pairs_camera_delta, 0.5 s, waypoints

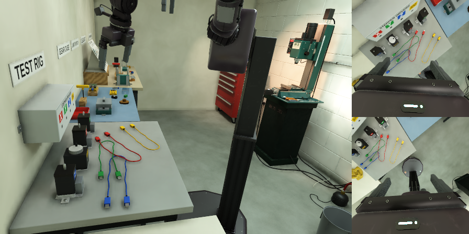R -40 -534 1093, -8 92 37, 28 -34 90, 110. L -220 -199 790, -29 78 56, 49 -38 79, 110. Base. Camera 559, 8 -92 -37

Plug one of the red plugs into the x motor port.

R: position x=+0 y=+0 z=+0 | L: position x=-92 y=+130 z=+87 rotation rx=+4.6 ry=-4.4 rz=+8.0 | base forward=+0 left=+0 turn_left=+0.0
